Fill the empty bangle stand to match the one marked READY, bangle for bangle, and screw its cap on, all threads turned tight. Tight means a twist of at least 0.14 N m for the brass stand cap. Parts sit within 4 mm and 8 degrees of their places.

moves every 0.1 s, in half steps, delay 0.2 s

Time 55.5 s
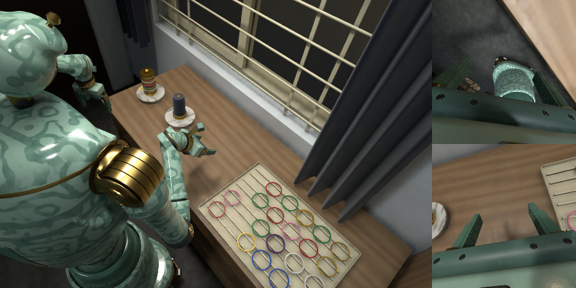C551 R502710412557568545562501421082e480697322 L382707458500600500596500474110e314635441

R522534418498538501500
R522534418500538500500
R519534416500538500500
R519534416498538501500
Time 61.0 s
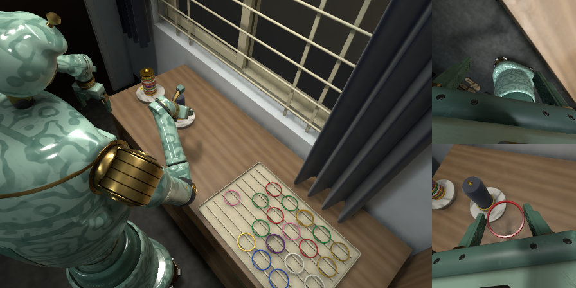C551 R475699455523569569595499469067e482691352 L382707458500600500596500474110e314635441

R472502598501462502500
R470502592501464502500
R476500568502474501500
R484500541502484501500
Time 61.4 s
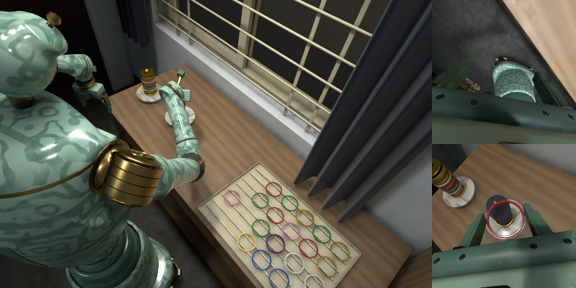C551 R470700477503569573600499497067e488680368 L382707458500600500596500474110e314635441

R493500520501492502500
hold
R500498500
hold
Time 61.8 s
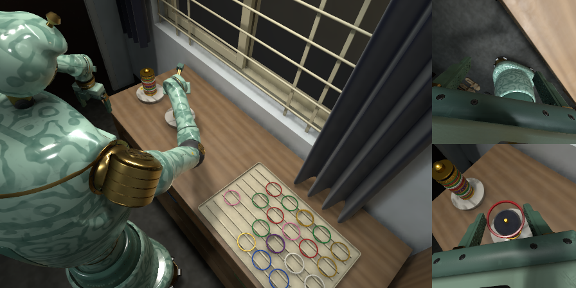C551 R467700485495569573600500508067e488672376 L382707458500600500596500474110e314635441

R499500498
R500510500e493508496
R498520501
R498528501
R499528498
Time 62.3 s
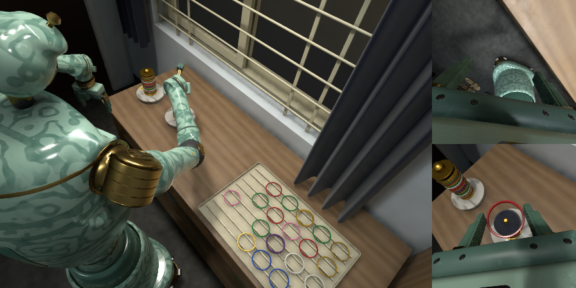C551 R467701485494568573600500508067e487673376 L382707458500600500596500474110e314635441

R499524498
R500520500
R500522500
R499530498
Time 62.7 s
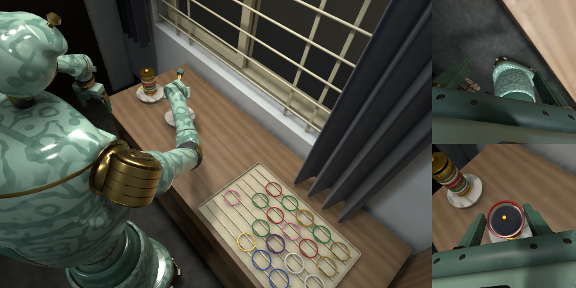C551 R467707486494568573600500508067e486674375 L382707458500600500596500474110e314635441

R499550498500500500506
R501576498
R502586499
R500586500
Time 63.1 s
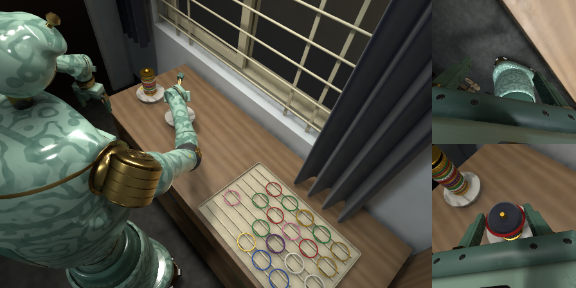C551 R467713486494567574600500508068e485675375 L382707458500600500596500474110e314635441

R497554503
R499522496
hold
hold
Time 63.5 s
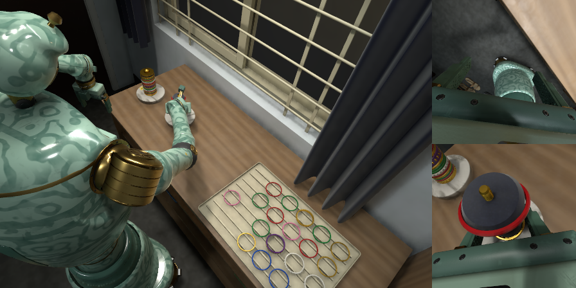C551 R467729486494568573600500508063e481676376 L382707458500600500596500474110e314635441

R500500500500500500522
hold
hold
hold
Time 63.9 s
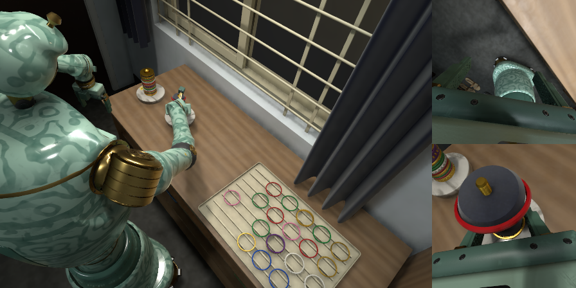C551 R467730486494568573600500508063e481676376 L382707458500600500596500474110e314635441

hold
R499494496
R500486492
R503472487
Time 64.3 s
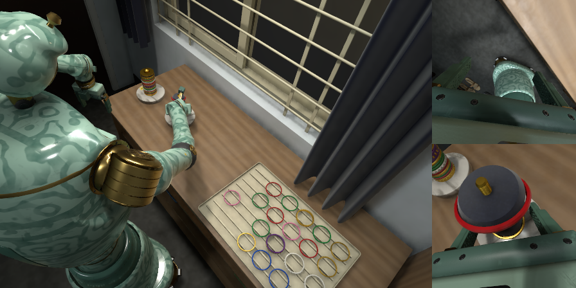C551 R467730486494568573600500508085e481676376 L382707458500600500596500474110e314635441

R504456482
R502456485494500502500
R501468496486498502500
R499474504482498501500
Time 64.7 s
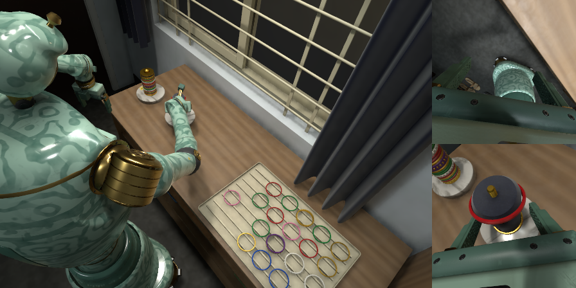C551 R467723482494569572600500508085e485678373 L382707458500600500596500474110e314635441

R498476507482500501500
R500478506480500501500
R500478506480500501500
R500476508482500501500
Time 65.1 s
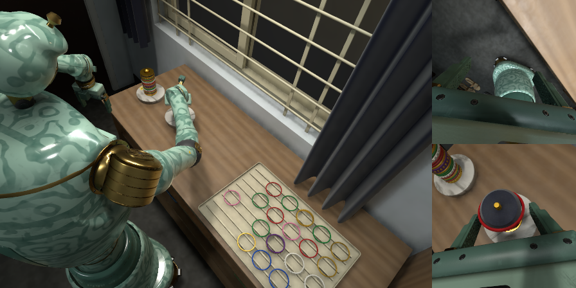C551 R467717483493578563600502508085e485673377 L382707458500600500596500474110e314635441

R500478508482500501500
R500482506484500500500
R499486502488500501500
R498490501
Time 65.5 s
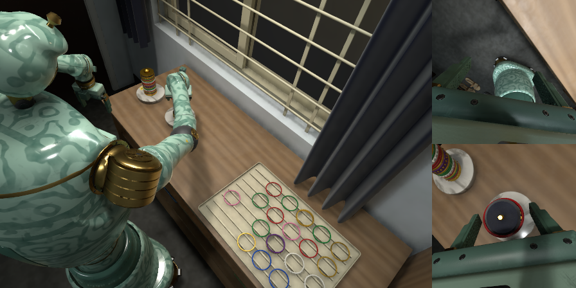C551 R467713485492586551600504508085e482665385 L382707458500600500596500474110e314635441

R500494500498500501500
hold
hold
hold
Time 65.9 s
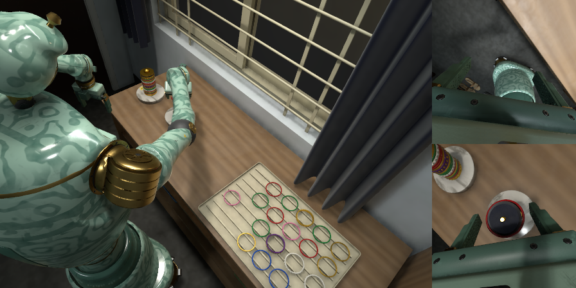C551 R467711486492588547600505508085e481661388 L382707458500600500596500474110e314635441

R500498500
R500498500500500500479
hold
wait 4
R500498500
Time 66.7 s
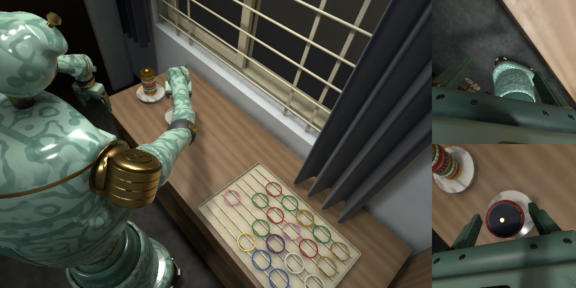C551 R467711486492588547600505508069e480661388 L382707458500600500596500474110e314635441

R500498500504500499500
R500496500508500498497
R501496498510502499500
R502496499515500500500
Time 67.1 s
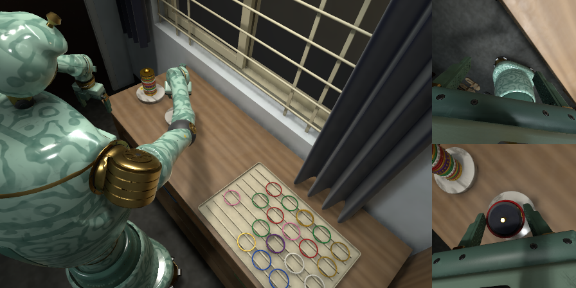C551 R467711486492587549600504508067e481661388 L382707458500600500596500474110e314635441

R500496500516500500500
R500494500516500498500
R499494498516500498500
R499496498516500500500
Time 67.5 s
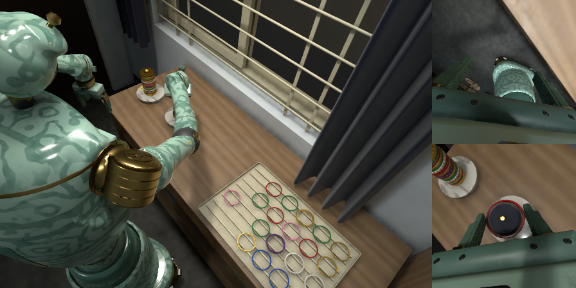C551 R467710486493581558600503508067e484666383 L382707458500600500596500474110e314635441

R499496498516500500500
R500494500514500498500
R500492500514500498500
R499490498515500500500
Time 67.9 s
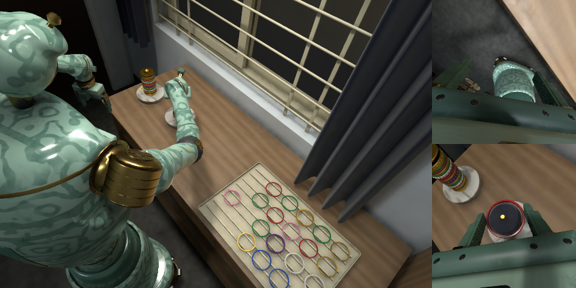C551 R467709485494574567600501508067e486671379 L382707458500600500596500474110e314635441

R499476498
R499460498504500499500
R500462500
R500474500
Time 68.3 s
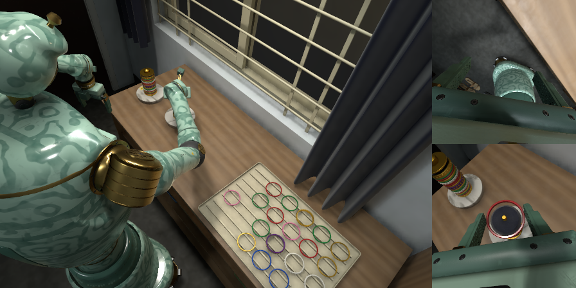C551 R467705485494568573600500508067e488673376 L382707458500600500596500474110e314635441

R500486500
hold
hold
hold
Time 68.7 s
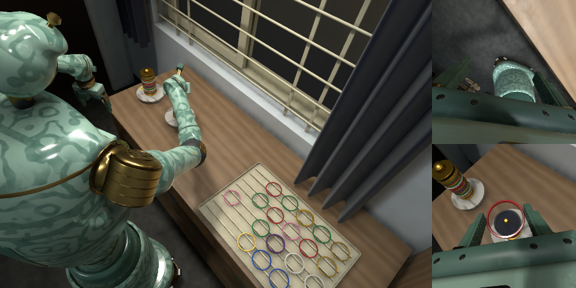C551 R467700486494568573600500508067e489672376 L382707458500600500596500474110e314635441

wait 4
R499508498e493506498
R499520498e491510496
R500526500
R500524500
R499514498
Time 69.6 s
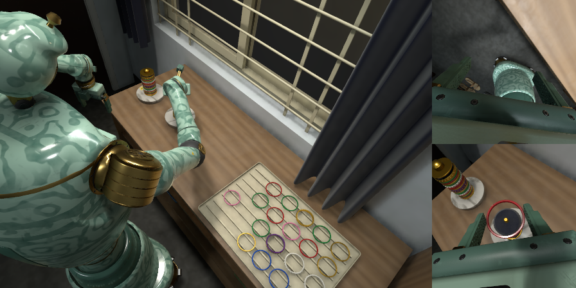C551 R467703485494568573600500508067e488673376 L382707458500600500596500474110e314635441

hold
hold
hold
R500506500
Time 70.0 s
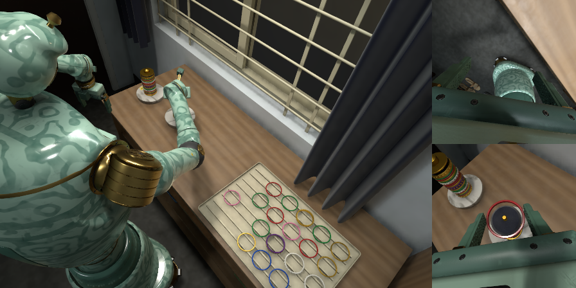C551 R467706485494568573600500508067e488674375 L382707458500600500596500474110e314635441

R500510500
R498514499
R498516499
R499520498
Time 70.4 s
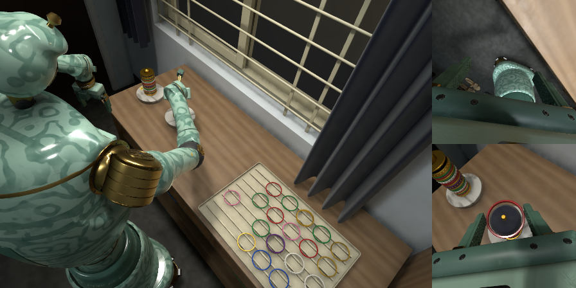C551 R467708486494568573600500508067e487674375 L382707458500600500596500474110e314635441

R500528500
R500546500
R499564498
R499570498
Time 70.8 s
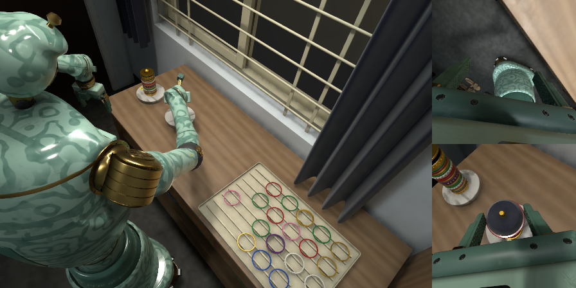C551 R467714486494568573600500508067e486674375 L382707458500600500596500474110e314635441

R500566500
R499550498
R499532498
R501514498
